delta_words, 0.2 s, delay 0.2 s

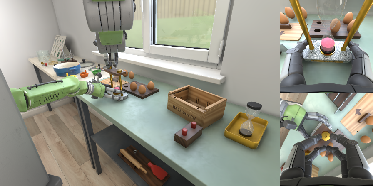R -162 214 833, 0 100 0, 9 0 100, 19, tips 18 -19 146, 18 17 146, -18 5 143, -18 -7 143. L -160 360 792, 66 42 62, 68 0 -73, 102, tips 19 63 149, 18 -55 151, -18 -73 146, -18 79 143. Base. Camera 390, -2 43 90, 100 4 0

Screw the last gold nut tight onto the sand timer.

R left 1 near 3 cw 11 open 3t500498500i500501500m500501500r500499500 L right 0 tipaway 0 close 15t500495501i500516501m500520505r500468509 B500500500
